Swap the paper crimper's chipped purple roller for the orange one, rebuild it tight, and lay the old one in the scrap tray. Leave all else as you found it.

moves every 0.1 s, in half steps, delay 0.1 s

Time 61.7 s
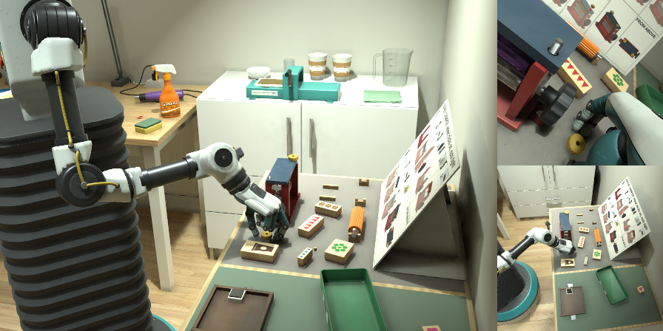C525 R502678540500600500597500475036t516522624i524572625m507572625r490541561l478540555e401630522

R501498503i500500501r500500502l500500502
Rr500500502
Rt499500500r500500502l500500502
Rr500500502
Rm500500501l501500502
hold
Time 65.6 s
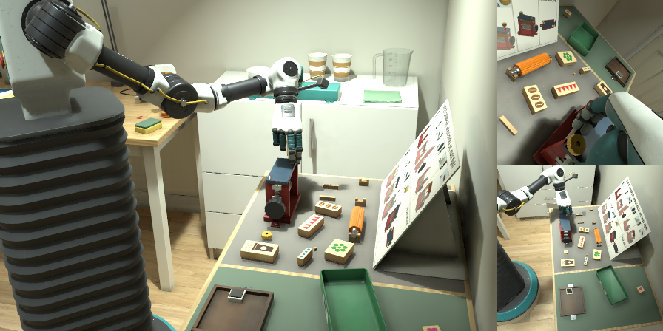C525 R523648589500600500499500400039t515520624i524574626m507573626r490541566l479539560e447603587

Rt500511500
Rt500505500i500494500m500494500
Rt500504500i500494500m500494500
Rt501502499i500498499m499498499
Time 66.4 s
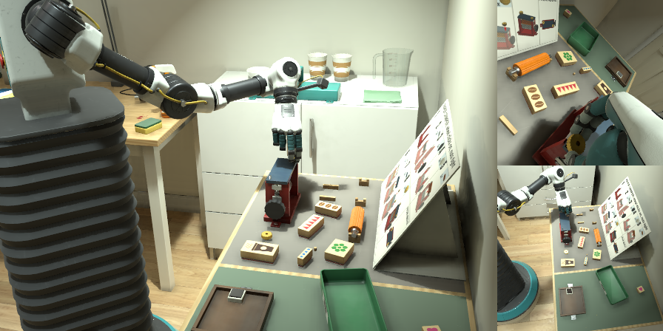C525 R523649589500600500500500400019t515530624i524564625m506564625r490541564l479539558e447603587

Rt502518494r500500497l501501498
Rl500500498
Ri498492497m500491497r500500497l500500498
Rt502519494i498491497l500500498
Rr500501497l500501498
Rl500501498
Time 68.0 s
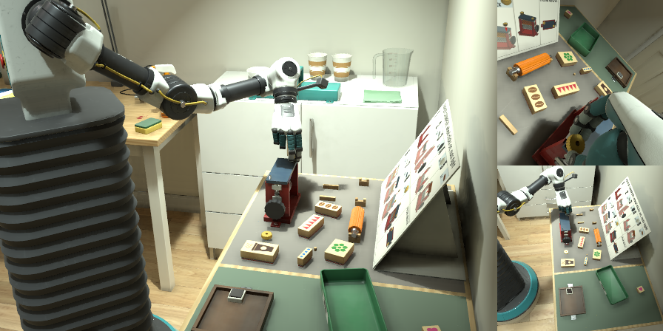C525 R523648589500600501504501400018t515530624i524563625m507564625r490543556l478542551e446605587

R496496500498390499500t501519493m499493497
R497496501498384499500t500518494i498492498
R498496499501382498500
R498494499501382498500t500520493i498490497m500492497
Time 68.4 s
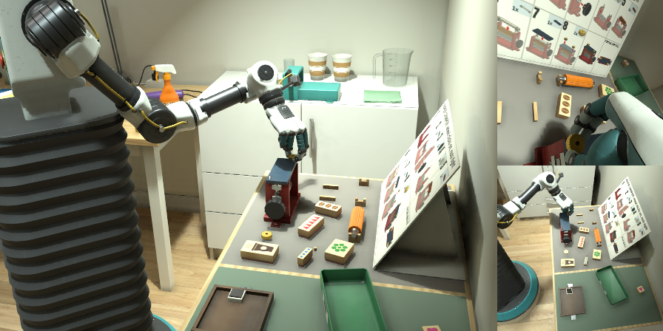C525 R522649589499600500569501427018t516530624i524564625m506564625r490543556l478542551e432619581

R498496499499382497500
R498496499499382497500
R498494499501384498500
R498494499501384498500
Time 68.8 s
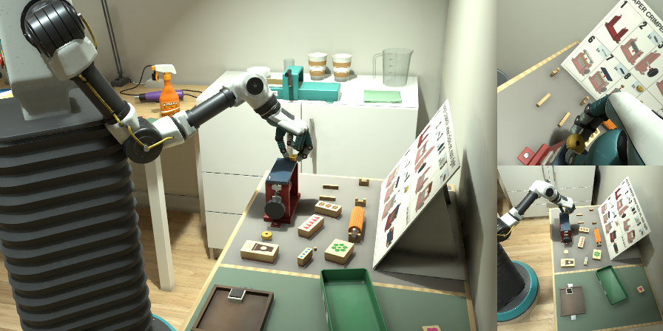C525 R522649588499600500600501501018t516530624i523564625m506564625r490543556l478542551e426626569

R500496500501386498500
R499496502502384501500
R499496502502384501500t499519493m500493497
R499496502502380501500
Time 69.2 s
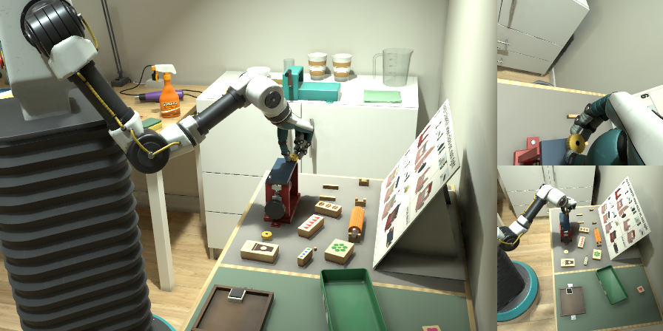C525 R522649588500600499569501572018t516531624i523564625m506564625r490543556l478542551e435625551

R499496502502380501500
R499494502502382501500
R499494502502390501500t499520493m500492497
R498494503502410501500
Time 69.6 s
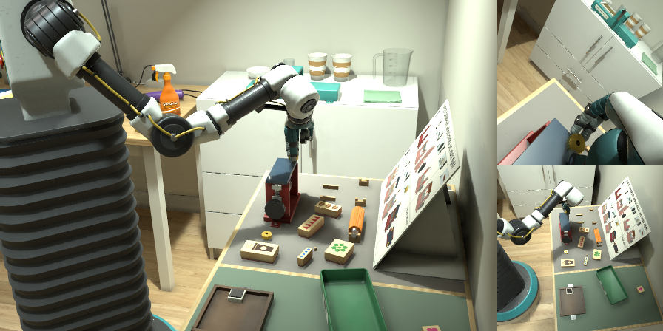C525 R522649588500600499494501600018t515531623i523564625m506564625r490543556l478542551e451613550

R496494502502446501500
hold
hold
hold
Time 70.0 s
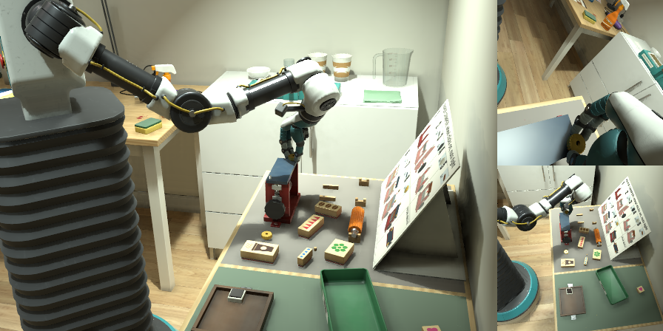C525 R523648588500600500454500589018t514531623i523564625m506564625r490543556l478542551e459603557

hold
hold
R497494505
R498496508
hold
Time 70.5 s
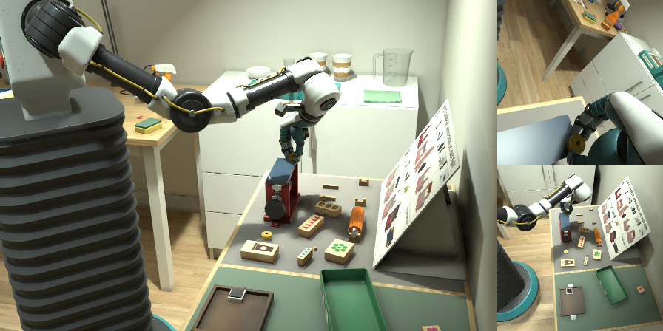C525 R522648588500600500454500589018t514531623i523563625m506564625r490543556l478542551e459603557

R497494505501500498500
hold
hold
R499494506500516500500t500513496i499494498m500495498
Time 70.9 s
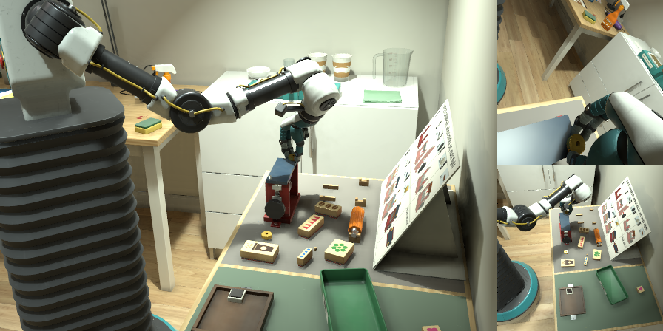C525 R522648588500600500454500589018t514530624i523563625m506564625r490543556l478542551e459603557

R499494506500536500500t500502500i500499500m500499500
R497494505501566498500t500498500i500502500m500502500
R498496503501592498500t500497500i500504500m500504500
R497498501500608500500t500498499i500505500m500505500
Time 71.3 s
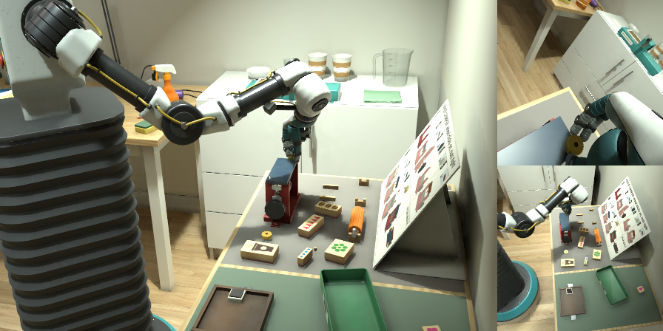C525 R523648589500600499485501599023t513526624i524564625m506565625r490543556l478542551e455609553

R495496501500614500500i500503500
R495496501501618498500
R496498502501620498500
R499498502500618500500
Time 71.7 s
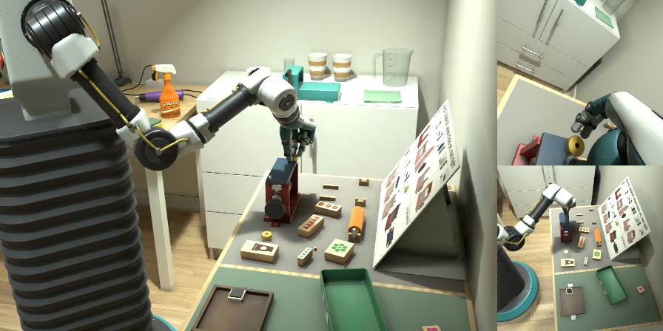C525 R522648589500600500561500580029t513525623i524568625m506569625r490543556l478542551e439622549

R499498502498616499500t501499500i500501500m500501500r500500503l500499503
R498496499498614499500t501499500r500499504
R496498500498616499500t501499500i500501500
R497498501497620501500t501499501i500501500r500497504l501498503
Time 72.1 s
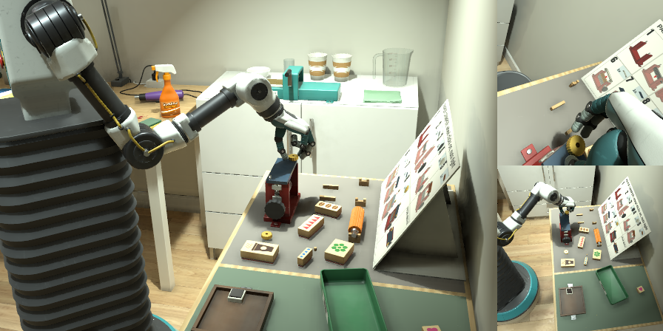C525 R523648589499600501599501511030t514524623i524569625m506570625r490542559l478541553e427627564

R497498501497620501500r500498504l501499503
R499496502496620500500
R499496502496620500500r500500502l500500502
R500496500497618501500r500500502
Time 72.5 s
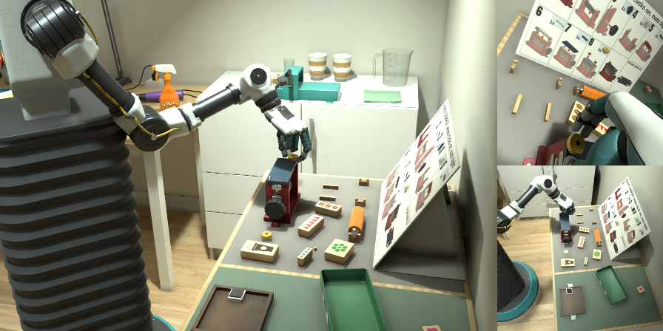C525 R522648589500600501575501434032t515523624i524570625m506570625r490540563l479540556e429621579

R498496499497616501500t500501500r500501503l500499503
R497494498497598501500t500505500i500497500m500496500
R496494500497570501500
R494496499500538500500t500504500i500496500m500496500
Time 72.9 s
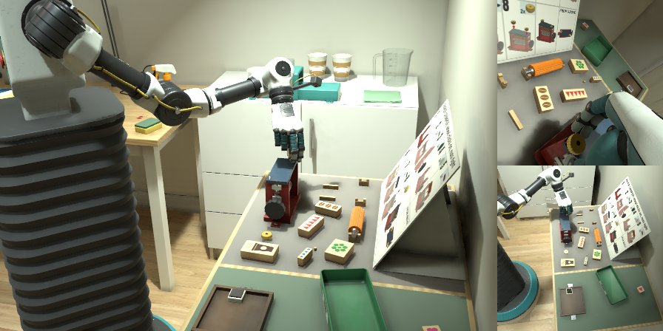C525 R523648589500600500510500401027t515526624i524568625m506568625r490541566l478539559e443608586

R496494500500514500500t500501500i500501500m501500500
R497496501500478500500t501505499i500499500m500498499r500500499l501500499
R499496502500436500500t501513496i499495499m500495498r500500497l501500497
R497498501500404500500t502520494i499491498m499491497
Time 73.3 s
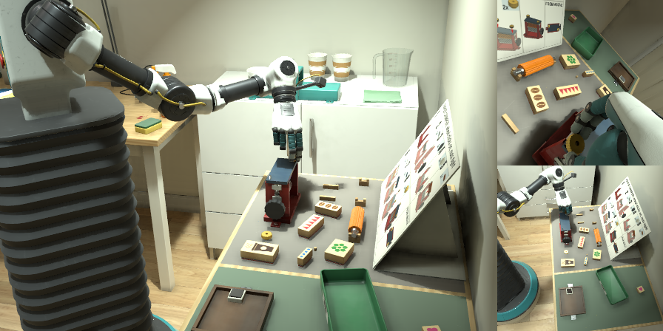C525 R523648589500600500511500401022t516529624i524566625m506566625r490541566l479539559e446605587

R496496500500390500500t501518494m500491497r500500497l501500497
R496496500500384500500t500518494i499491498m500490497r500500497l501501497
R498498499500382500500t500518494
R498498499499382497500r499500497l500500498
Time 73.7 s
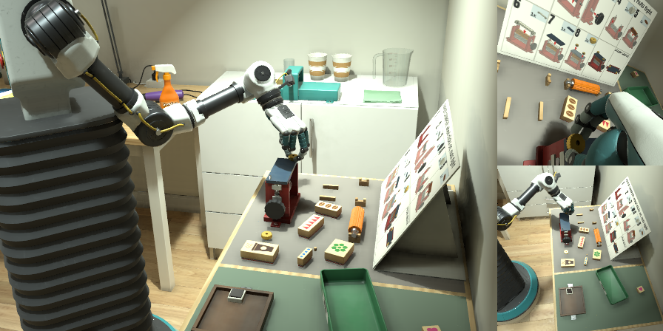C525 R522648589499600500578501437019t516531624i524565625m506565625r491541561l480539555e431619581

R498498499501384498500l500500498
R500498500501382498500t499516495i499494498m500492497r500501497l500500498
R500498500501386498500t499514496m500493498r500501497l500501498
R499498502501386498500t498512496i499496498m500495498
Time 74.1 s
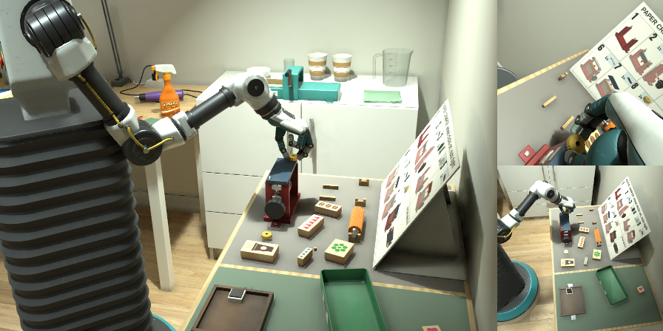C525 R522648589500600499599500513019t516530624i523564625m506565625r490541558l479540552e426626568

R499498502502386501500i500497499r500501498l500501499
R501496503502384501500t498511497l500501499
R501496503502382501500t500516496i500495499m500493498r500502499
R501496503502382501500t500520494i499493498m500492497l500501500
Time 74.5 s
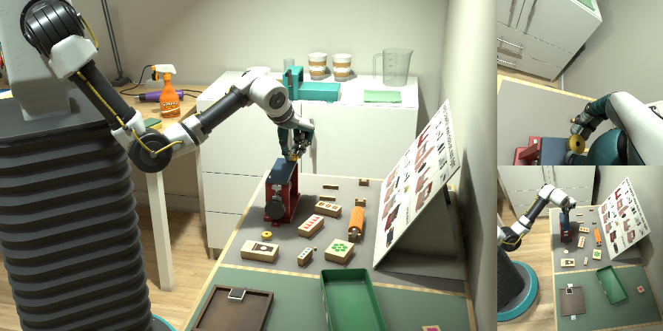C525 R522648588501600499559501581020t515530624i524564625m506565625r490542556l478541551e435624551

R501498503501382503500
R500498504501386503500t499517495i499495499m499493498
R500496504502392504500t499515495i499496499m499494498
R500496504503414502500t499513496i499497499m500495498
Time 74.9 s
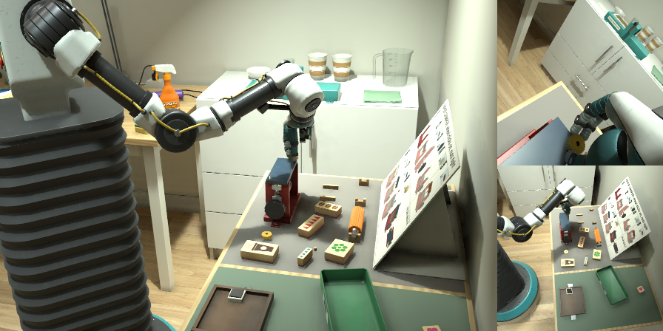C525 R522648588501600499482502598019t516530624i524564625m506564625r490543556l478542551e451612551

R497496505502452501500t499512496
R497496505
Rt498514496i499496499
Rt498518495i499494499m499493498
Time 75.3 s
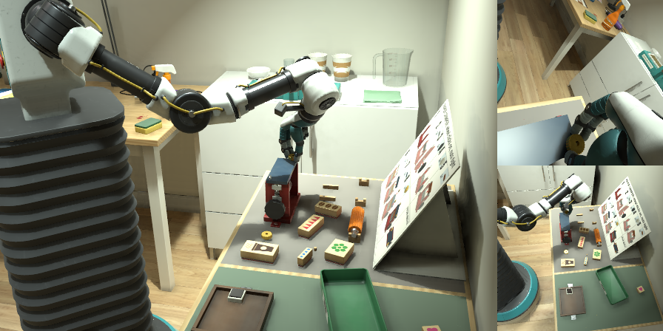C525 R523648588501600500454501589020t516530624i523564625m507564624r490543556l478542551e459603557

R497496505501502503500t498517495
R497496505501514503500t499507498i500498499m500497499
R497496505500530500500t500499500i500501500m501501500
R497496505500560500500t500497500i500503500m501503500
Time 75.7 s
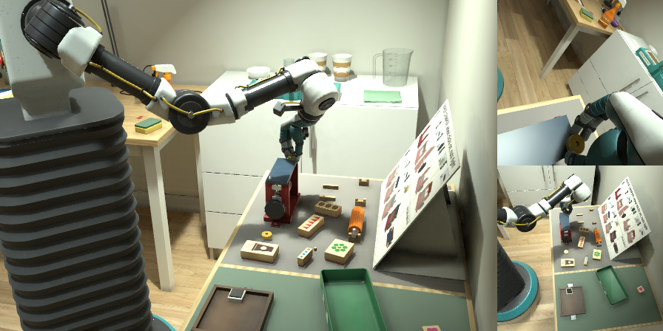C525 R523648588500600500459500591021t516529624i524564625m506565625r490543556l478542551e459603557

R498496503500590500500t500497500i500504500m500504500
R496498500502610501500i500502500
R495496501502616501500
R495498501502620501500t501500500
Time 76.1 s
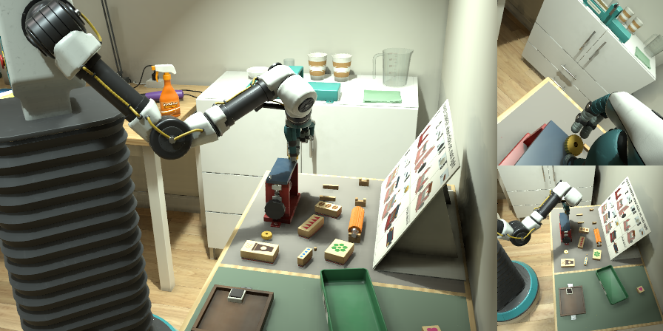C525 R523648589500600499521500598028t516525624i524567625m507569625r490543556l478542551e447616549

R498498503500620500500t500499500i500501500r500498502l500499502
R498498503500618500500i500502500m500501500r500497504l501498503
R498496503500616500500t499499500r500498507l501498506
R497498501498618499500t499499500l500500504
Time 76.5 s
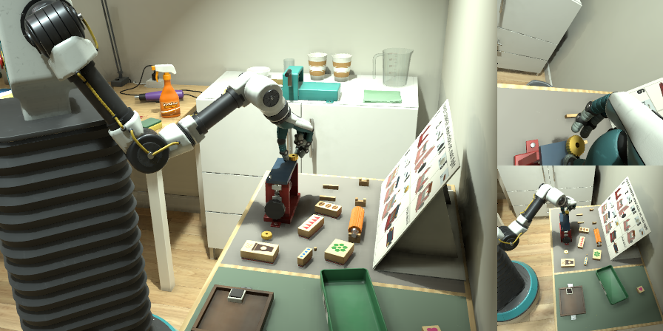C525 R522648589500600501586500551030t516525624i524569625m507569625r490541559l478540553e432626554

R497498501497618501500r500500504l500500502
R499498502497618501500i500501500l500500502
R499498502497618501500r500500502
R499498502497618501500r500500502l500500502
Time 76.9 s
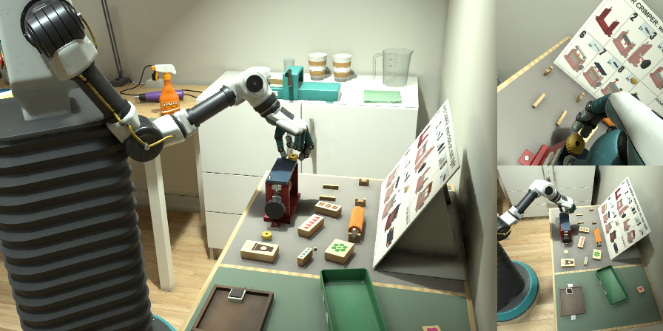C525 R522648589500600501596501472031t515524624i524570625m507570625r490540564l478540558e426625572

R498496503497620501500
R499496502497618501500
R499496502497616501500l501499501
R497494501497600501500t500505500i500497500m500496500
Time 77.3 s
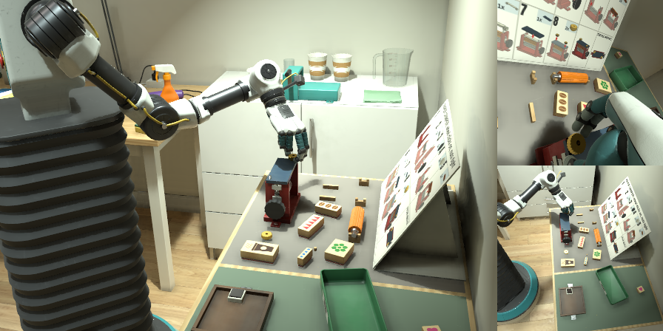C525 R523648589500600501544501410031t515524624i524570625m507570625r490540566l478540559e435616583

R496492500497572501500
R496494500499542502500i500497500m500496500
Rt500502500i500497500
R497496501500482500500t499500500i500501501m499500500
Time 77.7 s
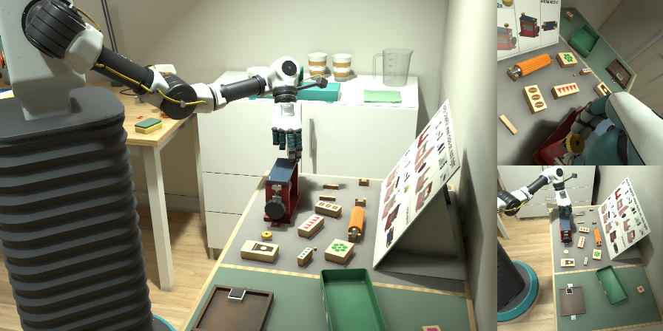C525 R523648589500600500500500400024t515528624i524567625m507566625r490540566l479539560e447604587

R497496501500440500500t500506498i500499500m499497499r500500499l500500499
R496498502500408500500t501509497i500498499m500496498r500500497l500500497
R496496500501392498500t501509498i499497499
R497496501501386498500t500510498i499497499m500494498r500500497l501500497
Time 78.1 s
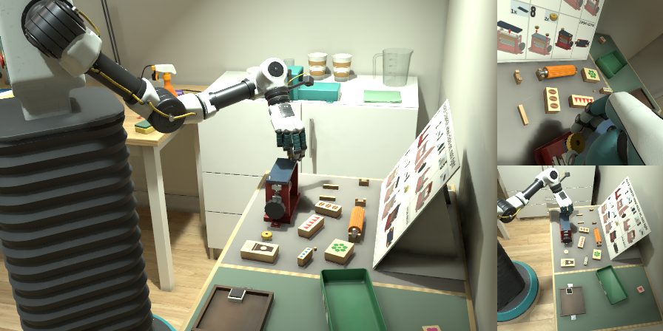C525 R522648589499600500544500410020t516531623i524566625m506566625r490540564l479539558e439612585

R498496499500382500500t500511497i499496499m500493498r500500497l501501497
R500496500498382499500t500513496i500494499m500492498
R500496500499382497500t500516495i500494498m500492497r500500497l500500498
R499496502501382498500t500518494i499494498m500491497l500500498
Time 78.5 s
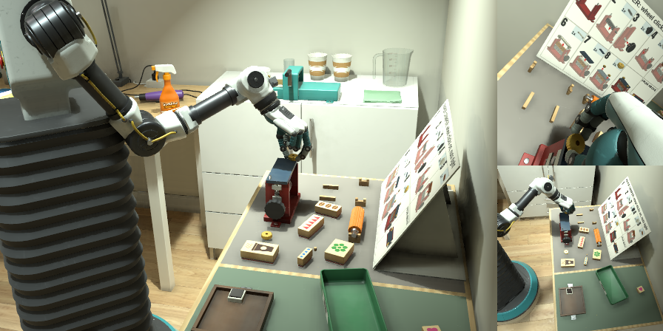C525 R522648589499600500596501471019t516530624i523564625m506564625r491540561l479540554e427623576

R499496502501384498500m500492497r499500497l500500498
R501496503500386500500l500501498
R501496503500388500500r500501498
R500496504502386501500
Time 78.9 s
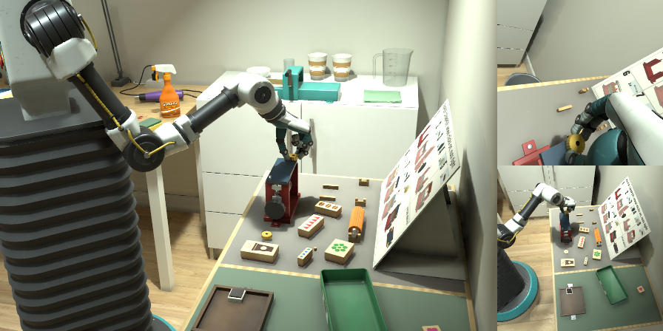C525 R522648588500600499587500549019t516530624i523564624m506564625r490540558l479540552e429627560

R500496504502384501500
R500496504501382503500i500496499r499501499l500501499
R500496504501382503500
R500496504502386504500
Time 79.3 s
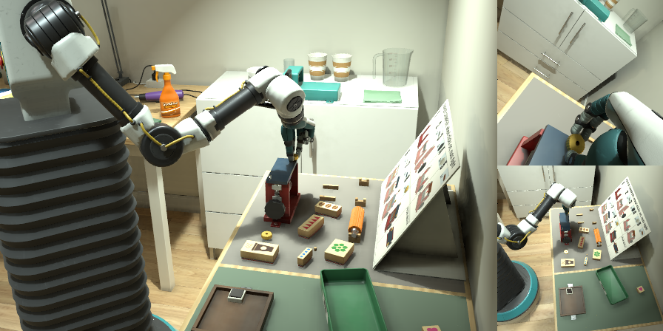C525 R522648588501600498524501597019t516530624i523564624m506564625r490541556l478541551e442620548

R498496503502392504500t499517494m500493497r500502499
R497496505501410503500
R494494506502448501500
R494494506501480503500
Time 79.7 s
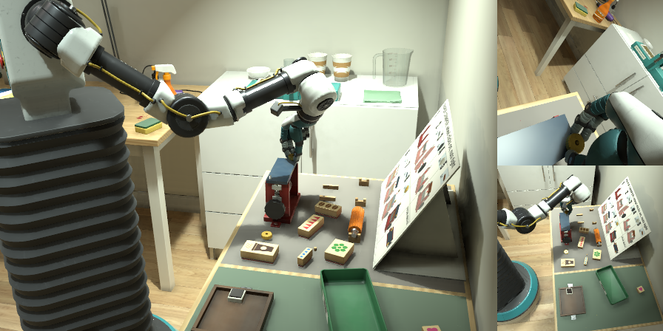C525 R523648588501600500457501590019t516531624i524564624m506564624r490543556l478542551e458605556

hold
Rt498518494i499495499
Rt498517495
R495496504500512500500t499508498i500498499m500497499
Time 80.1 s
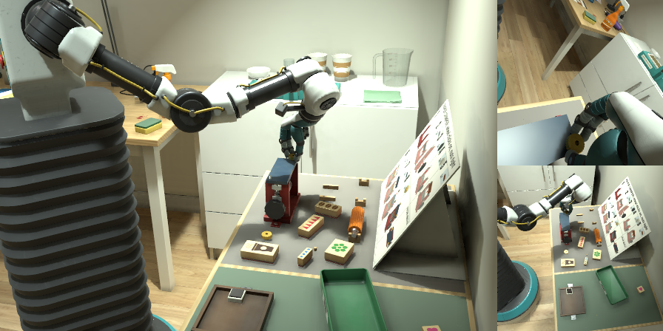C525 R523648588500600500454500589019t516530624i524564625m506564624r490543556l478542551e459603557

R495496504500528500500t500499500i500501500m500501500
R495496504499558502500t500498500i500503500m500503500
R495496504499588502500t500497500i500504500m500504500
R495498501499610502500
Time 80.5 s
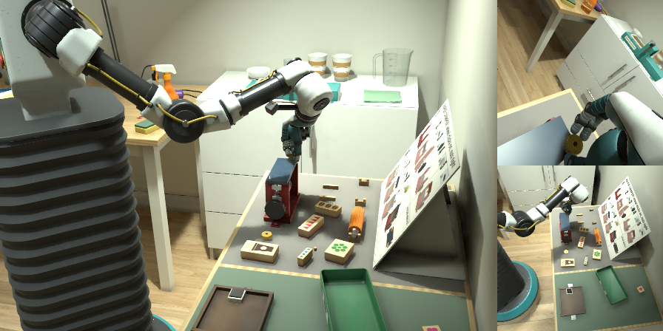C525 R523648589501600500480501598025t515526624i524566624m506566624r490543556l478542551e455608554

R493498500502616501500i500499500
R495498501502618501500t501501499i500499500
R497498501500618500500
R499498502500620500500
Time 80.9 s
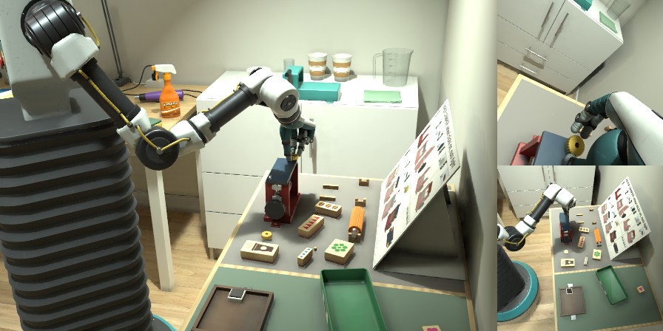C525 R522648589500600500557500582027t516526624i524567624m506568624r490543556l478542551e439622548

R499498502500616500500
R497498501499618502500
R497500501497620501500
R497498501497618501500t500499500i500501500m500501500r500499502l500499501
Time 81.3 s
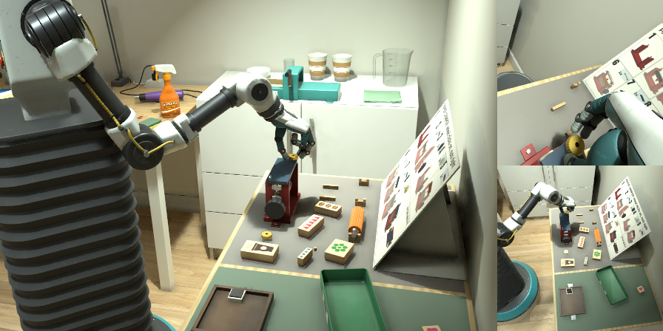C525 R523648589500600501599500514027t516526623i524567624m506568624r490543556l478542551e427627563

R496498502497618501500t500498501i500502501r500496503l500498505
R498498503497622501500t499498501m500502501r500499505l500499504
R499498502497622501500i500502501r500499504l501498504
R497496501497620501500r500501505l501499504
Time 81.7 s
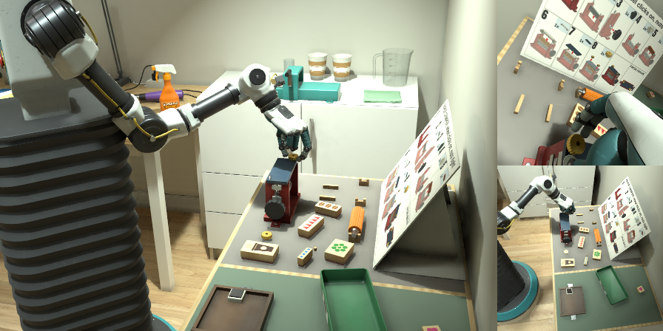C525 R523648589500600501578501437031t516524624i524569625m506570625r490541560l478540555e428622579

R497496501497618501500l501499504
R496494500497602501500t500505500i500494500m500495500r500500504
R497494498497576501500
R496494500499544502500t500505500m500495500r500499502
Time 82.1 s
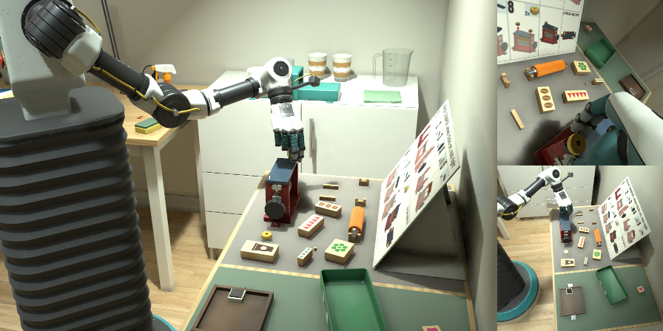C525 R523648589501600500513500401026t515526624i524567626m506567626r490541565l479539559e442609586

R496494500499520502500t500504499i499498499m500498499r500499500
R495496501499488502500t501511497i499495498m500495497r500500498l500501498
R496496502500446500500t501518494i498492497m500492496r500500497l501500497
R496496502502410501500t501518494i499491497r500500497l501500497
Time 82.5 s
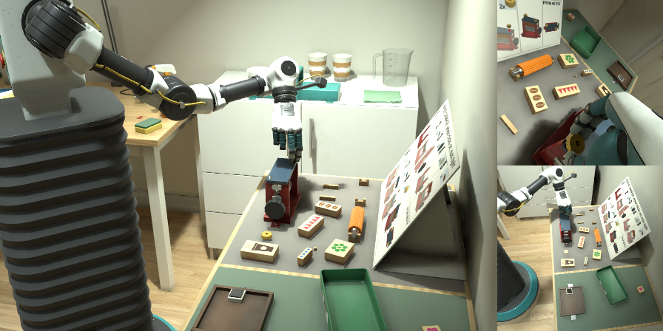C525 R523648589500600500508500400020t516530624i524564625m506565625r490540565l479539558e446604587

R497496501500390500500m499492497r500500497l501501497
R497496501500384500500t501518494i499490497m499491497r500500497l501500498
R497496501499384497500r500500497l500500498
R497496501501382498500t500518494r500500497l500500498
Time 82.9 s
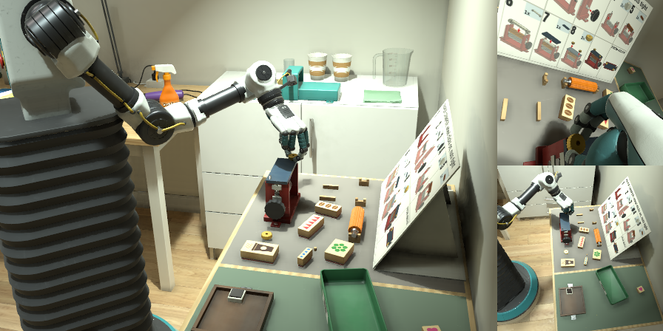C525 R522648589499600500574501433019t516531624i524564625m506565625r490540561l480539555e432618582

R497496501501380498500
R497496501501382498500t500517495i498491498r500501498l500501498
R499496502501384498500t500516495i498492498m500492497
R499496502500386500500t500514496i499493498m500494498r500501498l500501499
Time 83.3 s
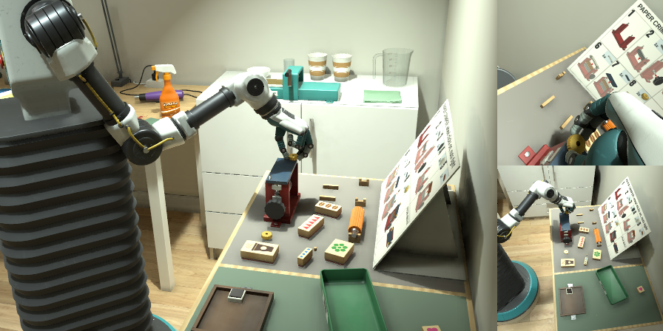C525 R522648589500600500600500510019t515530624i524563625m506565625r490540558l479540552e426626569

R499496502500388500500t500512497i499495499m500495499r499501499l500501499
R499496502502386501500t500510497i500496499m500497499r499501499
R499496502502384501500t499509498i500497499r499501499l500501499
R499496502502382501500t499507498i500498499m500498499r500502499
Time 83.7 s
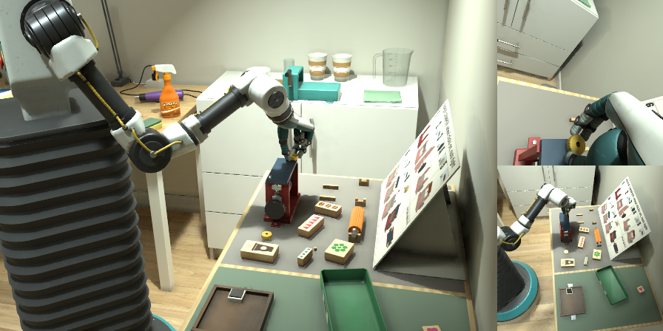C525 R522648589500600499563501578020t515529624i524563625m506564625r490542557l478541551e434625552

R499496502502380501500t499506498
R499496502501382503500t499507498m500499500r500501500l500500501
R501496503501390503500t500511497i499497499m500497499
R498494503501406503500t500517495i499493498m500494498
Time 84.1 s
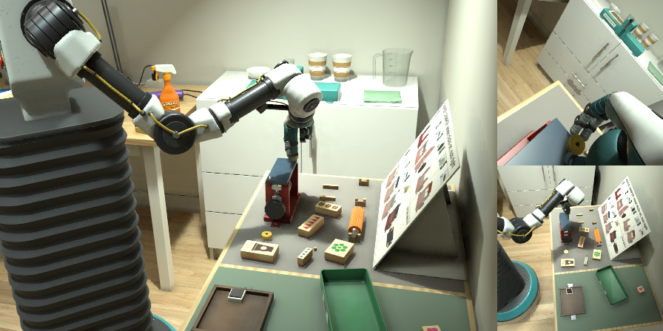C525 R522648588501600499485501599021t515528624i524563625m506564625r490543556l478542551e450613550

R498494503502446501500t500521493i499491497m500493497
R496494502502480501500i499491498
Rt499519494l501500500
Ri498492498m500493498
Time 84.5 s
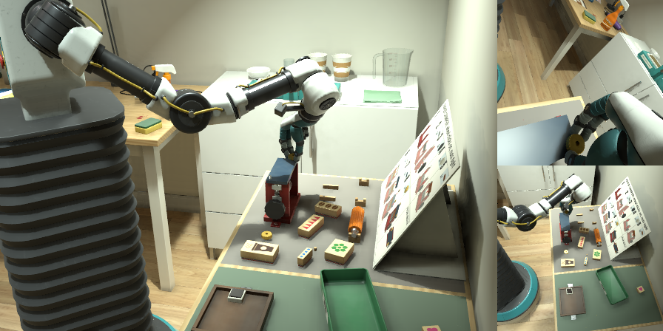C525 R523648588501600500454500589019t516530624i524563625m506564625r490543556l478542551e459603557

Rt499516495i499493498m500494498
R497496505499512502500t500507498i500497499m500497499
R497494505499528502500t501500500i500501500m500500499l499500500
R498496503499558502500t500498500i500503500m500503500
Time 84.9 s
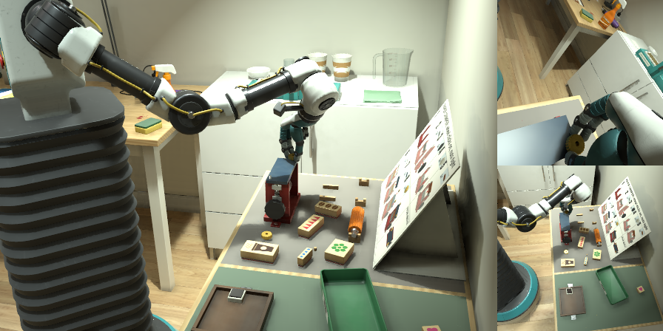C525 R523648589500600500459500591020t516528624i525563625m506564625r490543556l478542551e459604557

R496496502499588502500t500497500i500505500m500505500
R496496500500608500500l501500500
R495496501500616500500l501500500
R495498501500618500500
